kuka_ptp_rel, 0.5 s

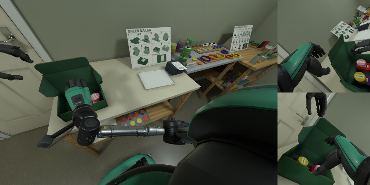R joints 28 14 -61 120 -47 -74 61, 482 49 142, 72 4 -70, 70 3 72, 96, tips 15 -18 120, 21 111 122, 4 110 124, -12 108 121, -28 106 101. L joints 46 42 -13 101 88 -64 -25, 574 167 264, 27 -46 -84, -54 65 -53, 52, tips 15 -14 124, 21 -80 125, 4 -80 125, -12 -81 121, -28 -83 109. Torso joints 235. Base. Head -30 42. Camera 130 -41 483, 55 -37 -75, -50 -87 7

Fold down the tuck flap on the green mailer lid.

R: PTP_REL {A1 -2.48, A2 17.33, A3 2.06, A4 14.68, A5 10.05, A6 11.11, A7 0.42}
R: GRIP(88.8)
R: SET_thumb({thumb_x 0.0, thumb_y 10.2, thumb_z 2.4})
R: SET_index({index_x 0.0, index_y -8.7, index_z 1.5})
R: SET_middle({middle_x 0.1, middle_y -6.5, middle_z 0.0})
R: SET_ring({ring_x 0.1, ring_y -8.2, ring_z -0.5})
R: SET_little({little_x -0.2, little_y -6.2, little_z 3.7})
L: PTP_REL {A1 -1.02, A2 -8.32, A3 6.77, A4 -19.21, A5 22.55, A6 -14.59, A7 -32.98}
L: GRIP(67.3)
L: SET_thumb({thumb_x -0.3, thumb_y 6.5, thumb_z 0.0})
L: SET_index({index_x 0.2, index_y -6.6, index_z 0.1})
L: SET_middle({middle_x 0.0, middle_y -6.6, middle_z -0.2})
L: SET_ring({ring_x 0.0, ring_y -6.3, ring_z 0.1})
L: SET_little({little_x 1.0, little_y -5.0, little_z 0.1})
